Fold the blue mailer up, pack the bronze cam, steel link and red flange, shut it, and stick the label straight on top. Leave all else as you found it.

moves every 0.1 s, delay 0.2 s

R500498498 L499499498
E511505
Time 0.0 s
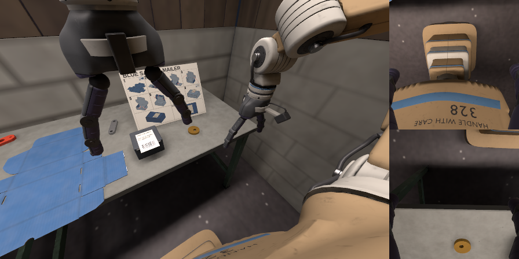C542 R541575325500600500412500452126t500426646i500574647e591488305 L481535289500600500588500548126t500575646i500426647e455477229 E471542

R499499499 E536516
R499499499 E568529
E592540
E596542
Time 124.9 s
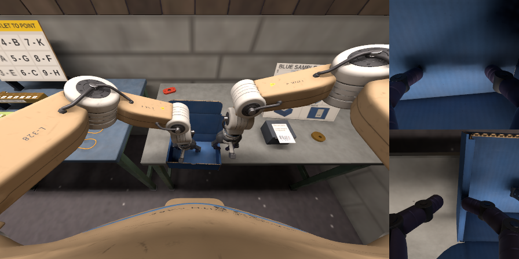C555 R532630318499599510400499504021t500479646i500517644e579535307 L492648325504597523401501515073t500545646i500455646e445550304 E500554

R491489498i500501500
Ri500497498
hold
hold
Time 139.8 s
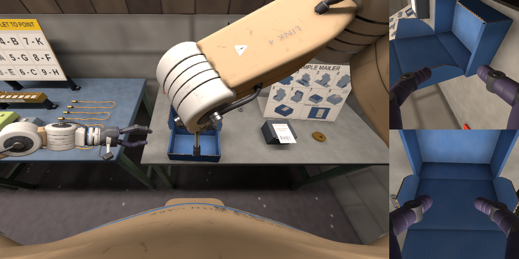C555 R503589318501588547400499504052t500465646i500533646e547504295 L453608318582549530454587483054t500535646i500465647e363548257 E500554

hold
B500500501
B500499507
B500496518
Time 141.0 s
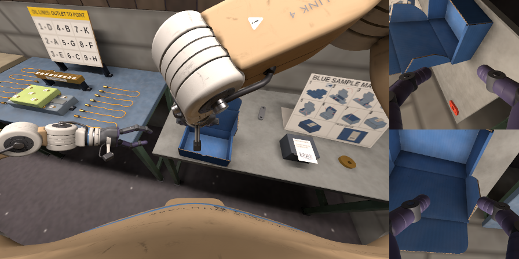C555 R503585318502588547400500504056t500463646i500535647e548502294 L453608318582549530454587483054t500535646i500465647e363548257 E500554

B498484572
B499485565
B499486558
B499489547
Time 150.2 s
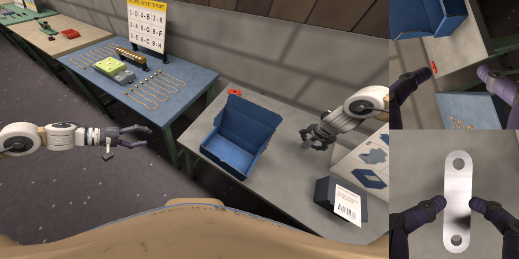C555 R630630324533593519550500413025t500483645i500525645e632537272 L452608318581550530453587483054t500535646i500465647e362548256 E500554

R453492467499512500500e473484532
R453491467499513500500e465480537
R453491467499513500500e456480539
R454492467499512500500e448481538
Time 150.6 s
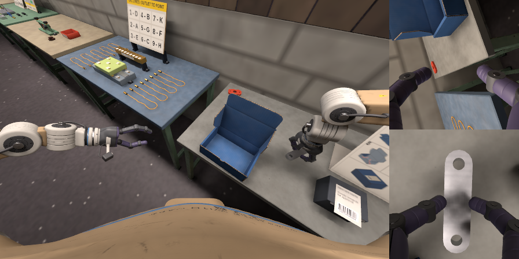C555 R610627311535593514534501406025t500483644i500525645e626533281 L452607318581550530453587483054t500535646i500465647e362548257 E500554

R454493466498510500500e442482535
R455495466e439490529
R453497465499500500500e431493526
R453498466499498500500e424497519
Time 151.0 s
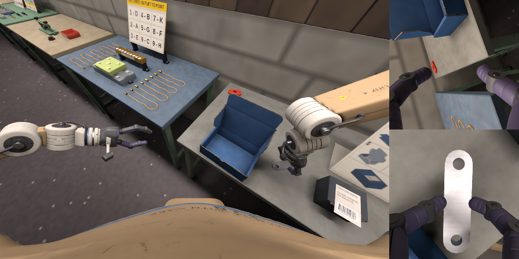C555 R591624297536593508520501402025t500483644i500525645e605525297 L452608318582549530454587483054t500535646i500465647e363548256 E500554

R453498466499498500500e424499512
R455499470498498500500e427498501
R458499475499497500500e435497495
R464498486499494500500e454498492
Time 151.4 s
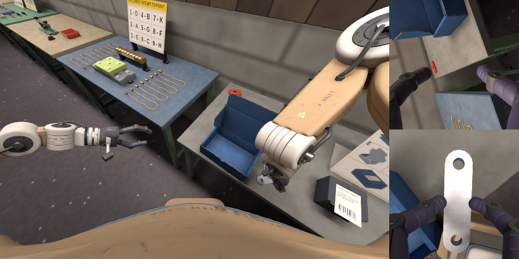C555 R571624283536593509522501403025t500483644i500525645e574523305 L452608318582549530454587483054t500535646i500465647e363548256 E500554

R469498498499490500500e471498493
R469498513499484500500e481495494
R468498524500478501500
R465497532500475501500
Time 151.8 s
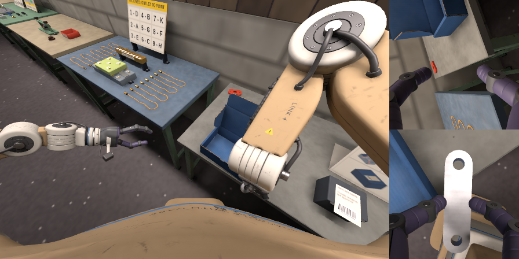C555 R555624280536593513534500406025t500483644i500525645e552523303 L453608318582549530454587483054t500535646i500465647e363548257 E500554

R463497536500473500500
R463497538500473500500
R462496540500472501500
R462496540501472501500
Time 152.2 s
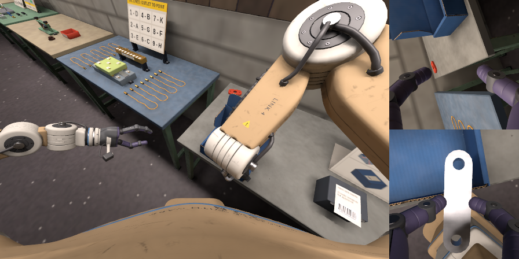C555 R539624295529593524566499425025t500483644i500525645e547520300 L453608318582549530454587483054t500535646i500465647e363548257 E500554

R466496536501474501500e503504502
R479497522501484501500
R494497508
R501498500501499501500
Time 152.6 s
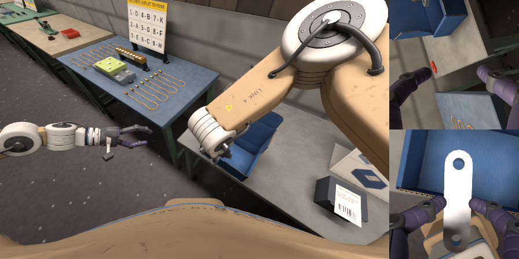C555 R523623311518593533589499455025t500483644i500525645e546520300 L453608318582549530454587483054t500535646i500465647e363548257 E500554

R502498499
R503499501
R512501513
R521504524
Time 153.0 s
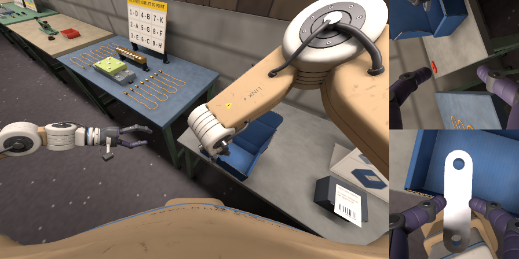C555 R523623312516593534590500457025t500483644i500525645e546520300 L453608318582549530454587483054t500535646i500465647e363548257 E500554

R522507525e526508509
R518508520e523514508
R512510512e517516506
R508513508e509516504
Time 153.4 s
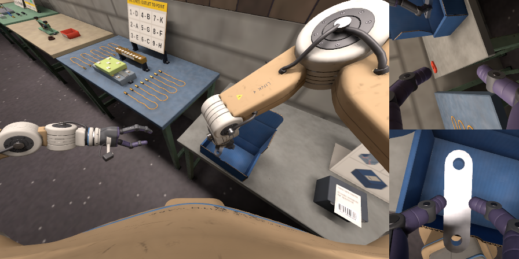C555 R530626322516593533590500457025t500483644i500525645e554522303 L453608318581550530454587483054t500535646i500465647e363548257 E500554

R505520505
R503527502501499501500e503529502 Le501500503
R503530501e504532501
R503528500e504529500
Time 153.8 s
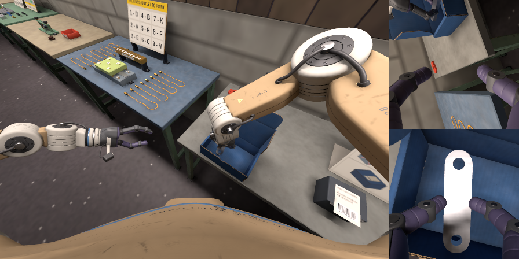C555 R533635326516593534590500457025t500483644i500525645e559530305 L453608318582549530454587483054t500535646i500465647e363548257 E500554

R501521499500500500500e503525499
R501515499t500521490i500468486e500520498
R501508499t500507498i500488497
Rt500499500i500501500
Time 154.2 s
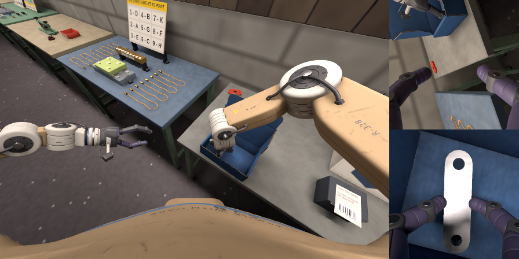C555 R533646326516593534590500457025t500483644i500525645e560542305 L453608318581550530454587483054t500535646i500465647e363548257 E500554

R500499498t500497500i500503500
Rt500495500i500504500
Rt500488501i500506501
Rt500486501i500507501
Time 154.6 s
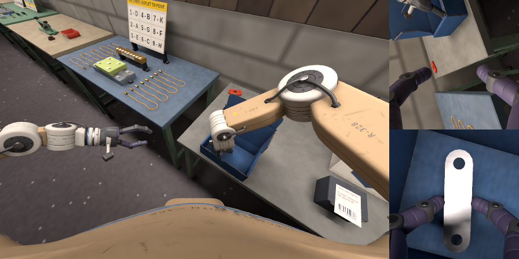C555 R533647326516593534591500457031t500480645i500528645e561545305 L453608318582549530454587483054t500535646i500465647e363548257 E500554

Rt500487501i500508501
Rt500491500i500507501
Rt500496500i500503501
Rt500510499i500487498
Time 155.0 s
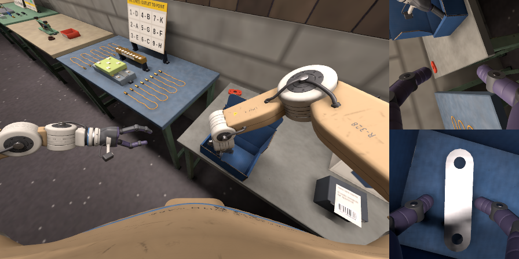C555 R533647326516593534591500458050t500466646i500533646e561545305 L453608318582549530454587483054t500535646i500465647e363548257 E500554

Rt500524494i500470491
Rt500533489i500457481
Rt500494502i500508502
Rt500490503i500513504
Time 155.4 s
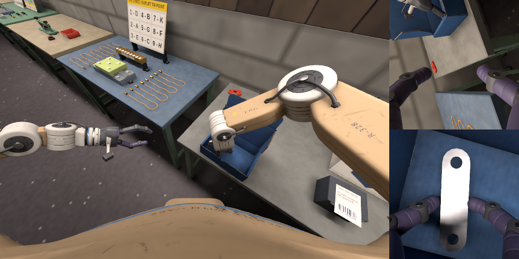C555 R533647326516593534591500458027t500477644i500520644e561545305 L453608318582549530454587483054t500535646i500465647e363548257 E500554

Rt500489503i500515504
Rt500491502i500509502
R501491499 L487501499502507504500t500512500i500488500
R501475498 L461506499504518512500t500524500i500476500
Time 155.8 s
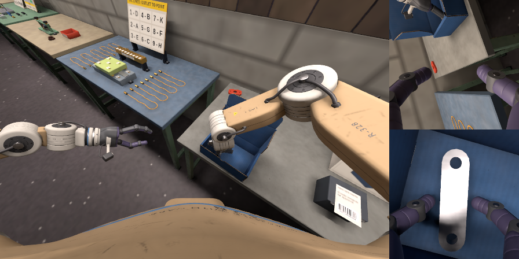C555 R533647326516593534591500458045t500468646i500529647e561545305 L453608318582549530454587483054t500535646i500465647e363548257 E500554

R500462498t500502500i500499500 L443509499505526517500t500530500i500471500
R499457496t500504499i500497499 L436508498505529519500
R497463494e498471499 L438508498505529519500
R495473491e489473497 L438508497506530520500
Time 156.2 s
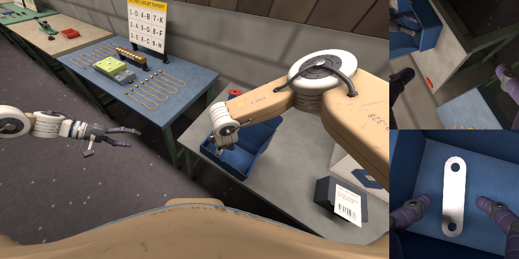C555 R533636326515593534591500458051t500466647i500533647e562538306 L435611317577562512437578504106t500562646i500440647e363544258 E500554

R492483486e484482496 L440507497505530520500
R487487480e480488495 L440507497505529520500t500499500e525478539
R484489478e476487493 L440507497505529520500e527477537
R485490478e476487492 L437508496506530521500
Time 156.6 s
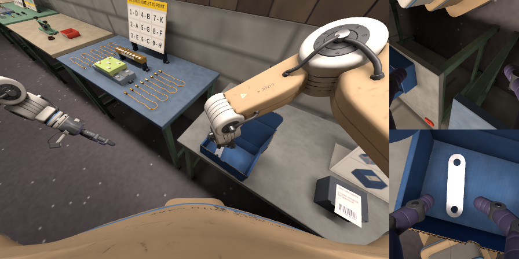C555 R530625321516593534591500458046t500468646i500531647e559527305 L407616316558581489428557539117t500568646i500435647e369538270 E500554

R489489484 L438507496506530520500
R493488489 L439508496506530520500
R497482493e496484495 L440509496506529521500
R499471496e498471492 L440509496506529521500e498502497
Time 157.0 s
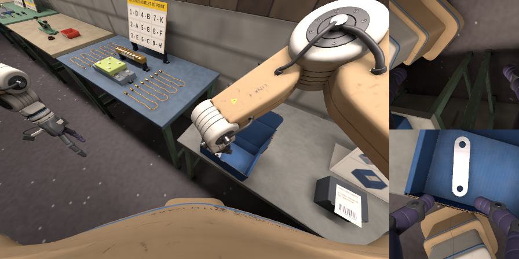C555 R524621313516593534591500458046t500468646i500531647e550522302 L379621314526594478440533573116t500567646i500435647e377531281 E500554

R499458497e502460488 L438509495506530521500e490509490
R500448498e507451482 L438510494506530520500e484512482
R501442499e512452479 L438510494506529520500e481512476
R501438499e514451473 L438510494507529520500e479515469
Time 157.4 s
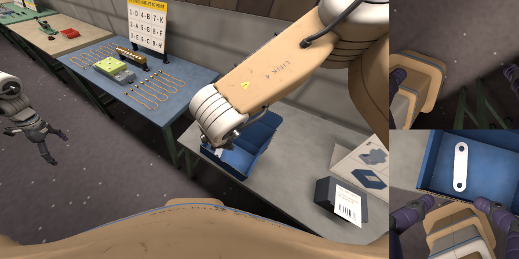C555 R522607312516593534591500458046t500468646i500531647e550510298 L352626313490598484471513595116t500567646i500434647e376532280 E500554

R501453499e510463477 L439509494507529520500e479516464
R501476499 L437510494507530521500e481516462
L451506495506523517500e486512468
L476501497
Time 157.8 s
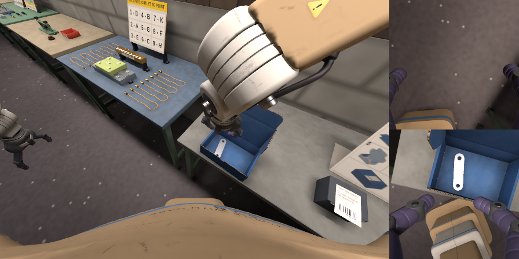C555 R523586312515593534591501458046t500468646i500531647e555490288 L324631312461592503512502599116t500567646i500434647e367537267 E500554

L494498498502503503500
hold
hold
R501498498
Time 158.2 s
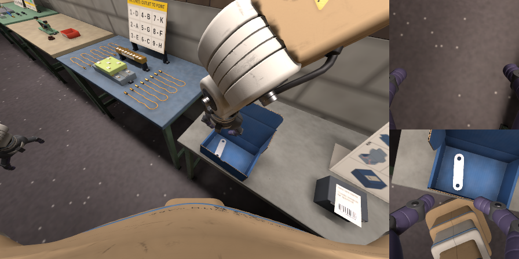C555 R523585312516593534591500457046t500469646i500531647e556489287 L315633311452587513527500596116t500567646i500434647e363540259 E500554

hold
B500500497
B501501490
B501501483
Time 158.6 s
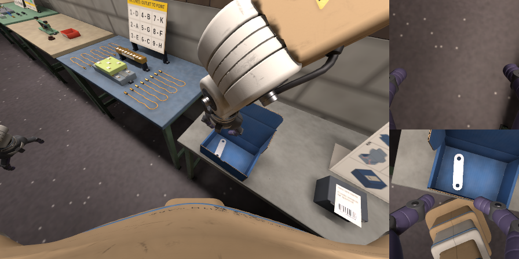C555 R523585312516593534590500457046t500468646i500531647e556489287 L315633311452587513527500596116t500567646i500434647e363540258 E500554

B502501477
B502502470
B503502462
B503502456
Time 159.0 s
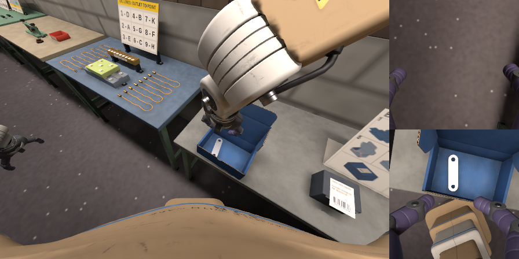C555 R523585312516593534590500457046t500469646i500531647e555489288 L315633311452587513527500596116t500567646i500434647e363540257 E500554

B504503451
B504503444
B505503439
B505503434
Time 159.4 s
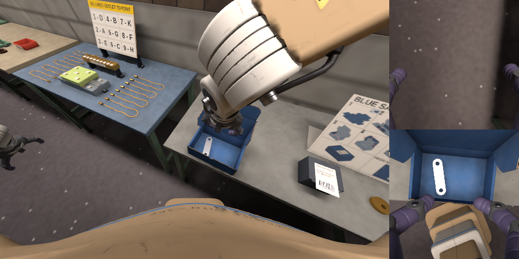C555 R523585312516593534590500457046t500469646i500531647e555489289 L315633311452587513527500596116t500567646i500434647e363540255 E500554

B505504430
B506504427
B506504423
B506504421
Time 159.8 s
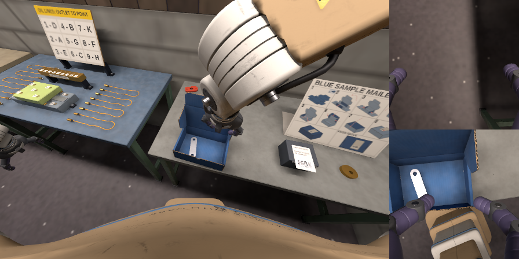C555 R523585312516593534590500457046t500468646i500531647e554489289 L315633311452587513527500596116t500567646i500434647e363540254 E500554

B506504417
B506504417
B506504416
B507504417
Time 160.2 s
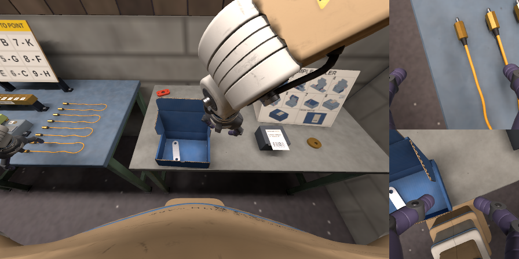C555 R523585312516593534591500457046t500468646i500531647e554489289 L315633311452587513527500596116t500567646i500434647e363540254 E500554

B507505415
B506505415
B506504418
B506504419
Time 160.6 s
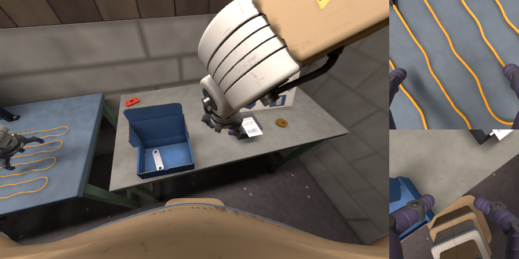C555 R523585312516593534591500457046t500468646i500531647e554489289 L315633311452587513527500596116t500567646i500434647e363540254 E500554

B506504423
B506504425
B505504432
B505504433
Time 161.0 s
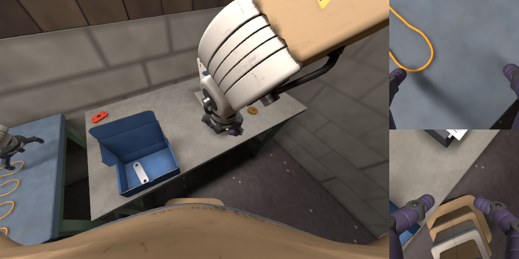C555 R523585312516593534591500457046t500468646i500531647e555489288 L315632311452587513527500596116t500567646i500434647e363540255 E500554

B505503440
B504502445
B504502450
B503503455
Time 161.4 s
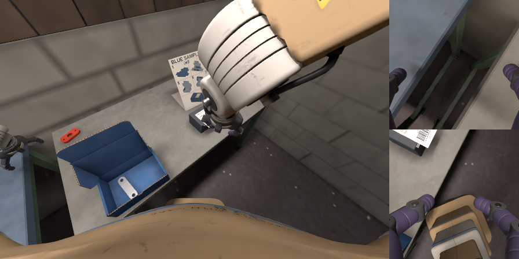C555 R523585312516593534591500457046t500469646i500531647e555489288 L315633311452587513527500596116t500567646i500434647e363540255 E500554

B503503461
B502502468
B502501474
B501501481
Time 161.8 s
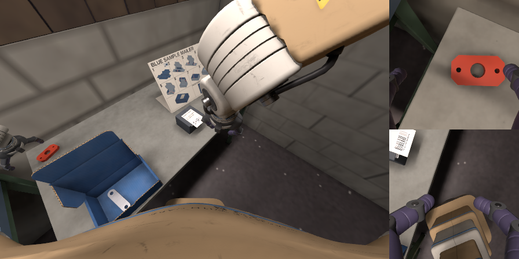C555 R523585312516593534591500457046t500469646i500531647e555489288 L315633311452587513527500596116t500567646i500434647e363540257 E500554

B501501489
hold
hold
hold
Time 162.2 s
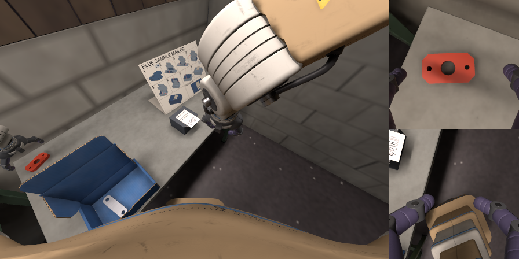C555 R523585312516593534591500457046t500469646i500531647e556489287 L315632311452587513527500596116t500567646i500434647e363540258 E500554

L501498498
L500498493
L499498488500499500500
L499497491
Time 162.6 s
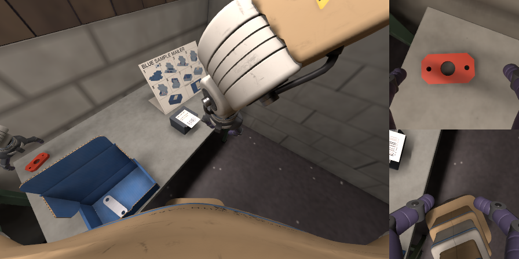C555 R523585312516593534591500457046t500469646i500531647e556489287 L314633311452587513527500596116t500567646i500434647e363540258 E500554

hold
L501498499
hold
hold
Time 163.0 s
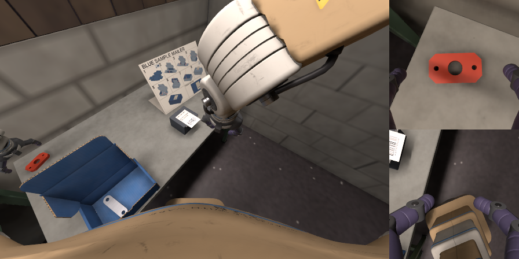C555 R523585312516593534591500457046t500468646i500531647e556489288 L314632308452587513526500597116t500567646i500434647e362540256 E500554

hold
L502497498
hold
L502497499
hold
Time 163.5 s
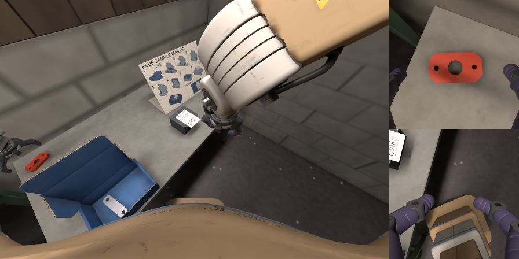C555 R523585312516593534590500457046t500468646i500531647e556489287 L314632308452587513526500597116t500567646i500434647e362540256 E500554

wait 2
L498517500500501500500
L495534501
L496536501
L499527499
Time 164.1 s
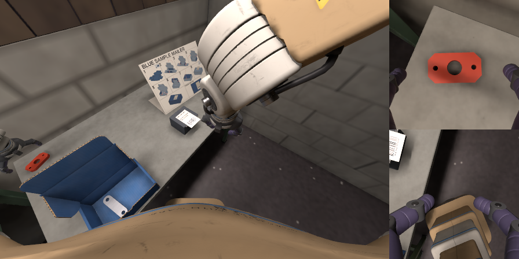C555 R523585312516593534590500457046t500469646i500531647e556489288 L313635308452587513526500597116t500567646i500434647e363541257 E500554

L501516498
hold
hold
hold
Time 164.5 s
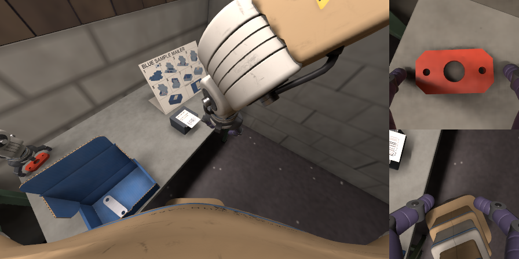C555 R523585312516593534591500457046t500468646i500531647e556489287 L312648309452587513527500596116t500567646i500434647e367549264 E500554

Lt500495500i500504500
hold
Lt500496500i500505500
Lt500497500i500505500
Li500505500
Lt500498500i500505500
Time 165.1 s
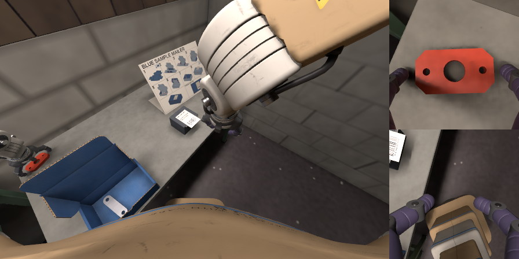C555 R523585312516593534590500457046t500469646i500531647e556489287 L312648309452587513527500596108t500562646i500438647e367549264 E500554

Lt500497500i500505500
Lt500497500i500506500
Lt500497500i500506500
Lt500497500i500506500
Lt500497500i500506500
Lt500497500i500506500
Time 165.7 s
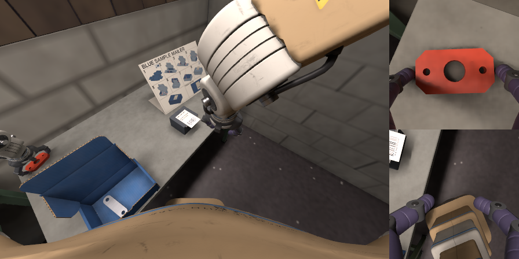C555 R523585312516593534590500457046t500468646i500531647e556489287 L312648309452587513527500596095t500557646i500446646e367549264 E500554

Lt500502500i500506500
Lt500495501i500511501
Lt500481500i500530498
Lt500467497i500547490
Lt500464495i500551486
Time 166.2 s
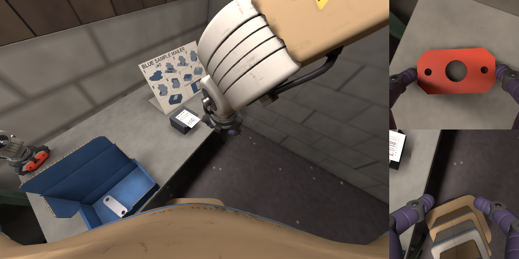C555 R523585312516593534590500457046t500469646i500531647e556489287 L312648309452587513527500596088t500555646i500450646e367549264 E500554

Lt500462494i500553485
L502496499
L501484499
L500471499i500554484
L502462498
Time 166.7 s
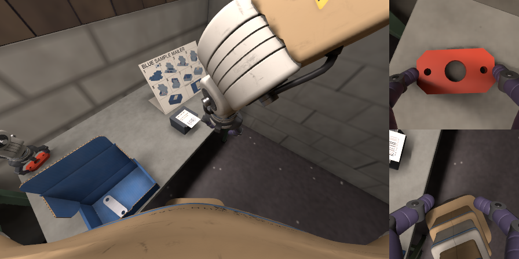C555 R523585312516593534590500457046t500468646i500531647e556489287 L313647309452587513527500596085t500553646i500451646e367549264 E500554

L504459496500501500500
L508466493500505500500
L512474490500510500500
L519476485500516500500
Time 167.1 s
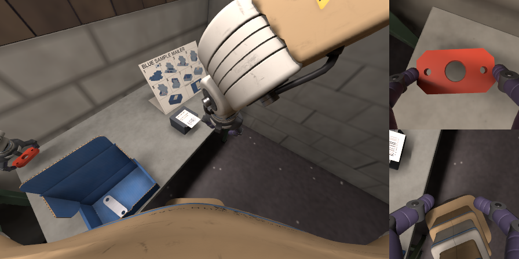C555 R523585312516593534590500457046t500469646i500531647e556489287 L313632308452587514528500596085t500553646i500451646e362541256 E500554

L526475480500520500500
L529475478500522500500
L529476479500522500500
L519484486500514500500
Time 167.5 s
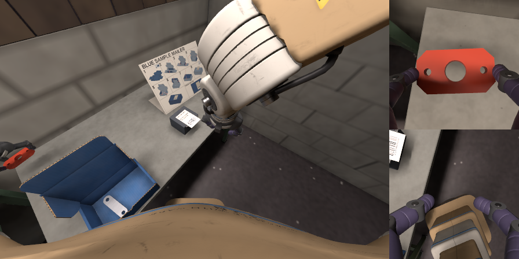C555 R523585312516593534590500457046t500468646i500531647e556489287 L322623302457586526551500586085t500553646i500451646e359538237 E500554

hold
hold
hold
L501498499500501500500
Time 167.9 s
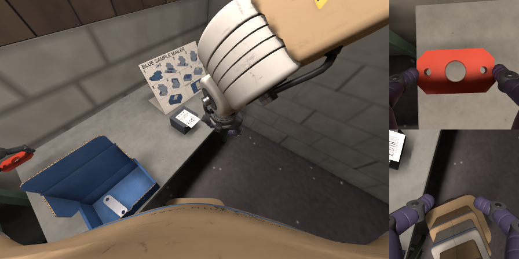C555 R523585313516593534590500457046t500468646i500531647e556489288 L328618298462586533565500576085t500553646i500451646e359539223 E500554

L502497498
L502497498500500500500 B500500502
B498499509
B495498519
